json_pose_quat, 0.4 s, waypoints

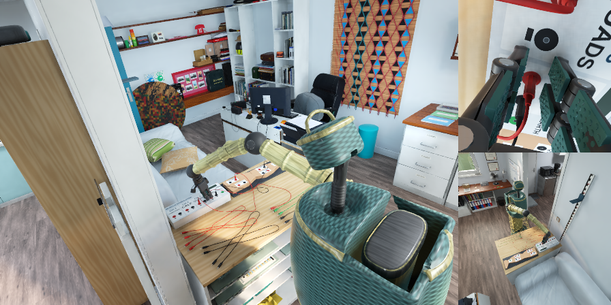R 939 -39 909, -4 -26 -97, 99 -14 0, 24. Base. Camera -257 654 1954, 69 -54 -48, -66 -74 -13
{"arm": {"position": [0.939, -0.039, 0.909], "rotation": [0.085, 0.749, 0.649, -0.098], "gripper": 0.024}, "base": [0.000, 0.000, 0.000]}

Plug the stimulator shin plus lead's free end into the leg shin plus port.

{"arm": {"position": [0.909, -0.050, 0.966], "rotation": [0.037, 0.751, 0.658, -0.042], "gripper": 0.044}}
